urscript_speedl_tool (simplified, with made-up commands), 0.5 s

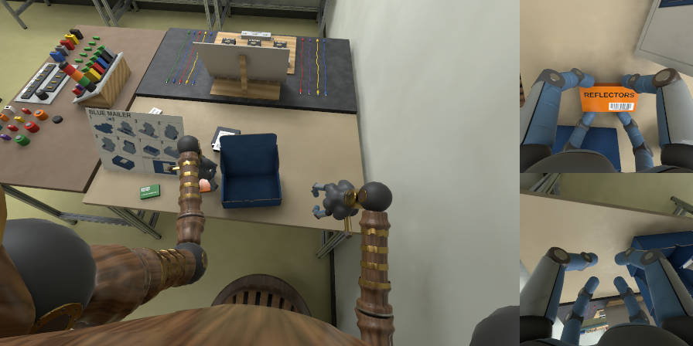R 238 844 363, -23 91 35, -70 -40 59, 48, tips 0 -33 178, 33 0 179, 0 34 179, -34 0 179. L -259 1001 524, 0 100 0, -79 0 61, 73, tips 0 47 177, 44 3 177, -4 -46 177, -45 -3 177. Base. Camera 1020, 0 87 50, 100 0 0

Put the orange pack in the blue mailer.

right: speedl(in_tool([0.000, 0.000, 0.000, 0.00, 0.00, 0.00]), a=5)
right: rq_move(193)
right: set_thumb([0.000, 0.000, 0.000])
right: set_index([0.000, 0.000, 0.000])
right: set_middle([0.000, 0.000, 0.000])
right: set_ring([0.000, 0.000, 0.000])
left: speedl(in_tool([0.002, 0.001, -0.111, 0.00, 0.00, -0.01]), a=5)
left: rq_move(180)
left: set_thumb([0.000, 0.000, 0.000])
left: set_index([0.000, -0.003, 0.000])
left: set_middle([0.004, 0.000, 0.000])
left: set_ring([-0.002, 0.003, 0.000])
set_base([0.000, 0.000, 0.000])
